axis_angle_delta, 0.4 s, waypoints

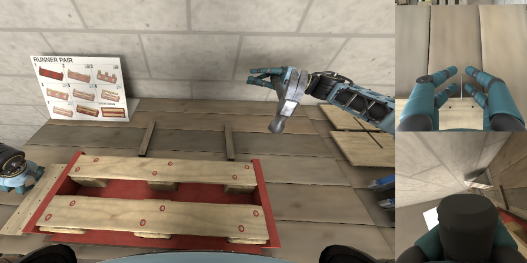R 612 -206 255, 36 93 0, -30 11 -95, 0, tips 19 23 127, 19 33 141, -19 12 140, -19 -10 140. L 321 622 -2, 4 48 -88, 100 -7 0, 13, tips 19 15 131, 19 -14 131, -19 -14 131, -19 15 131. Base. Head 0 50. Camera 130 0 519, 63 0 -77, 0 -100 0

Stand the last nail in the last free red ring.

right position: 0.0 0.1 0.1; rotation: 0.06 1.00 0.01 2.4; thumb: 0.0 3.2 -3.5; index: 0.0 -5.8 -1.8; middle: -0.1 -1.0 -0.2; ring: 0.0 0.0 0.0
left position: 0.0 0.0 0.0; rotation: -0.14 -0.24 0.96 0.1; gripper: 0.1; thumb: 0.0 -0.7 0.0; index: 0.0 0.7 0.0; middle: 0.0 0.7 0.0; ring: 0.0 -0.7 0.0
base: 0.0 0.0 0.0
head: -0.1 0.0
